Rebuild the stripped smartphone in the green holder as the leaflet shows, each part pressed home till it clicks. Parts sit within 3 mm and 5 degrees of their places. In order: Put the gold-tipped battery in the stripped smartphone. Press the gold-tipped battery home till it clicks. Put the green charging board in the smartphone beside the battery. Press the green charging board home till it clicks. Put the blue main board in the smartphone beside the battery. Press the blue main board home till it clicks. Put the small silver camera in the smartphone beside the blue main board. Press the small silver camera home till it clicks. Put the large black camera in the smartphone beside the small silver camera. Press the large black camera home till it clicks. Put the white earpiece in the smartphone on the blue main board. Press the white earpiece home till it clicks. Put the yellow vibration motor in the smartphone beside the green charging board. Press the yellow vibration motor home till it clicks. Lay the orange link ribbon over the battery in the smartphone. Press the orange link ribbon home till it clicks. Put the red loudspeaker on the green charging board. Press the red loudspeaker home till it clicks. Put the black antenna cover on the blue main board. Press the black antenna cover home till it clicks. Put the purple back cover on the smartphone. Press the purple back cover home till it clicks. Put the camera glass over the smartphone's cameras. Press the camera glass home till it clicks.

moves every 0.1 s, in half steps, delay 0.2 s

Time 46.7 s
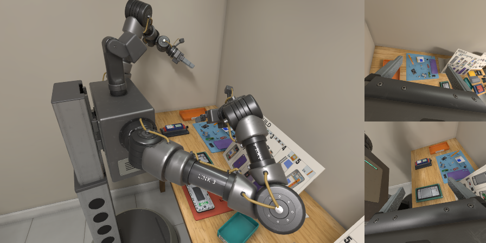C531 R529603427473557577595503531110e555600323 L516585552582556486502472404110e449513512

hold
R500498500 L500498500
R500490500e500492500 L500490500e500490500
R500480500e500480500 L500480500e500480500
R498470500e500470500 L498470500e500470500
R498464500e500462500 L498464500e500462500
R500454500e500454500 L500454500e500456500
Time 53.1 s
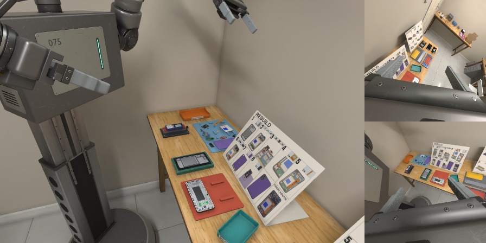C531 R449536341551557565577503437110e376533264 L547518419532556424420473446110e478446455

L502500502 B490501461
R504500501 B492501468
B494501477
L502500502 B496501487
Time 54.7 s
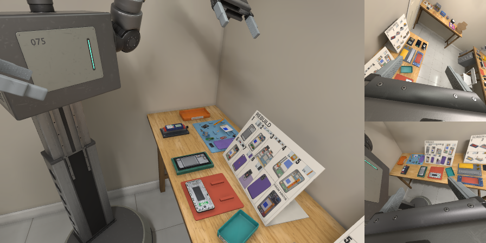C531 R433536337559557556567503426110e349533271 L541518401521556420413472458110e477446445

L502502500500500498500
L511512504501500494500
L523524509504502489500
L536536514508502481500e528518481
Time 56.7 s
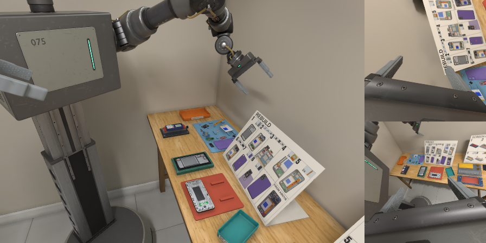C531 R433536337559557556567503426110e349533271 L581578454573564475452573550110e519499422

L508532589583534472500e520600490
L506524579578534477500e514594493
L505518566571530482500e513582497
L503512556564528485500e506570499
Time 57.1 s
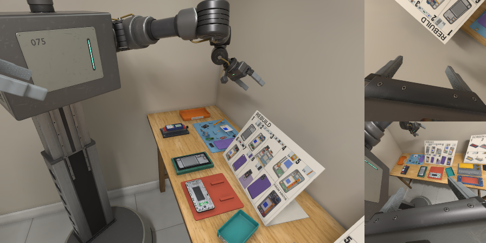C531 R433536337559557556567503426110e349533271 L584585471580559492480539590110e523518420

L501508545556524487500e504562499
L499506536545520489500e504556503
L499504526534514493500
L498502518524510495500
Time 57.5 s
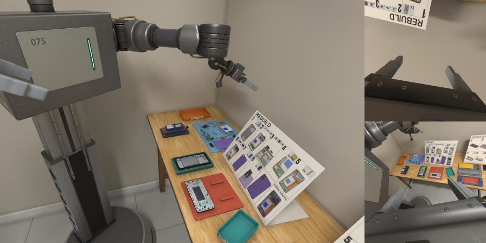C531 R433536337559557557567503426110e349533271 L584587481585553500499502600110e525531421

L500500510513506499500
hold
hold
hold
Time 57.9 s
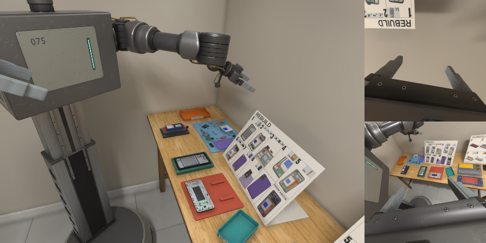C531 R433536337559557557567503426110e348533271 L584587483586551502504491600110e525534421

hold
L499500504502500500500
L500502512506498501500
L499506524508498502500e500528502
L501508535512496502500e500540502
L500506549515496505500e502546511
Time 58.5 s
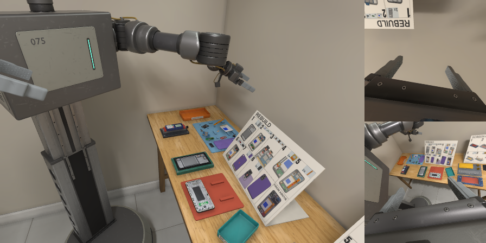C531 R433536337559557556567503426110e348533271 L584587485585552503503489599110e525536421

L500506557519496506500e500554512
L501502566523496507500e499560516
L499506571527496508500e496576520
L503498576531496508500e493584525
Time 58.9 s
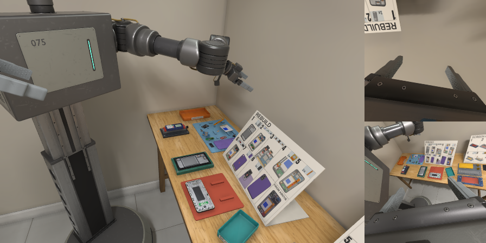C531 R433536337559557556567503426110e349533271 L584588494583554511501478598110e525546424

L504494577535496509500e488590530
L509490573537498510500e482596535
L510486568541498511500e475602540
L514482560543500509500e470604547
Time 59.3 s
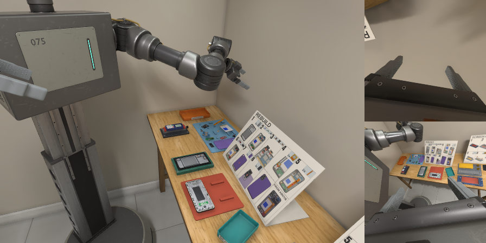C531 R433536337559557556567503426110e349533271 L585588509579556524501458591110e523563430

L519484547545504509500e463606551
L526486532547506510500e455604558
L529492516549510512500e447604567
L533504499549514512500e440602573
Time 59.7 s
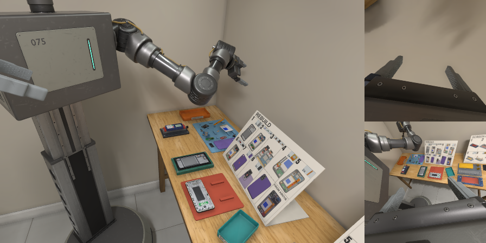C531 R433536337559557556567503426110e349533271 L588585519576552539506434575110e517583440

L534518483546516514500e435594578
L536534467544520513500e430588583
L535552450542522513500e424580588
L532570435536524512500e423568596
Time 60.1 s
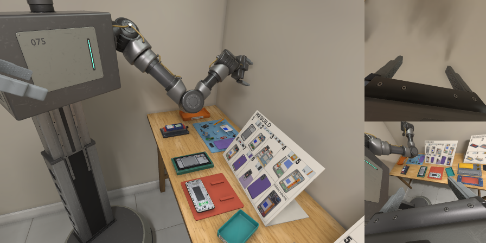C531 R433536337559557557567503426110e349533271 L594587519575545548519415550110e505601455

L531588421529528510500e423554605
L526604415525530509500e428538618
L520614422526536512500e440520631
L512622441535542518500e451496645
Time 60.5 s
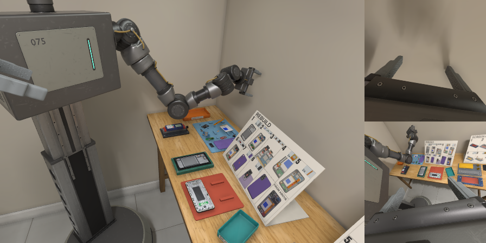C531 R433536337559557557567503426110e348533271 L601601506579541546533409524110e490612474

L500624469548550526500e464474654
L486624499560556535500e475454650
L472622525567558541500e483440640
L460612543567556542500e491432621
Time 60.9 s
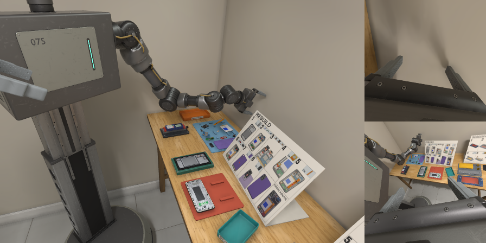C531 R433536337559557557567503426110e348533271 L602625496585541533547413488110e483608502

L451606557564552546500e496428605
L443596568558546547500e502426588
L437586577552540544500e505430573
L436574581547534540500e506434560
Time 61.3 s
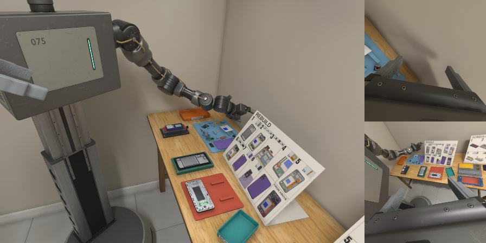C531 R433536337559557557567503426110e349533271 L594648505581554524555446437110e482595523

L439562579539528537500e509442547
L444546574534522534500e509450537
L452534562527516528500e507458526
L463524550520512523500
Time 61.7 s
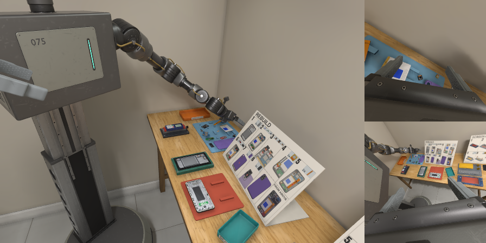C531 R433536337559557556567503426110e349533271 L582662520570566526548483414110e483583533

L477514534511508515500
L488506516
L497502505502500502500
hold
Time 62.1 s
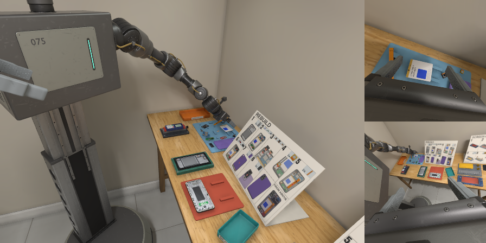C531 R433536337559557557567503426110e349533271 L575666529563572529542499409110e483579536

hold
hold
L500498500500500500477
hold
